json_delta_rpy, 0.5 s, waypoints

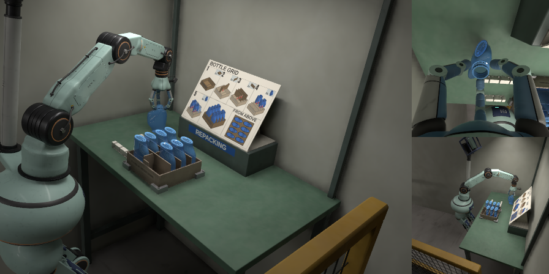R 588 218 139, 0 0 -100, -43 -90 0, 41, tips 0 -28 147, 25 15 147, -25 14 147. Base. Camera -447 -1148 805, 64 64 -43, 74 -67 10

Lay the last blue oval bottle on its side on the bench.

{"arm": {"position": {"x": 0.0, "y": 0.0, "z": -2.0}, "rotation": {"roll": -0.2, "pitch": 0.0, "yaw": 0.5}, "grip": 0.10, "thumb": {"thumb_x": 0.0, "thumb_y": 9.4, "thumb_z": 0.0}, "index": {"index_x": -9.0, "index_y": -5.4, "index_z": 0.1}, "middle": {"middle_x": 10.1, "middle_y": -5.4, "middle_z": 0.0}}, "base": {"forward": 0.8, "left": 0.0, "turn_left": 0.0}}
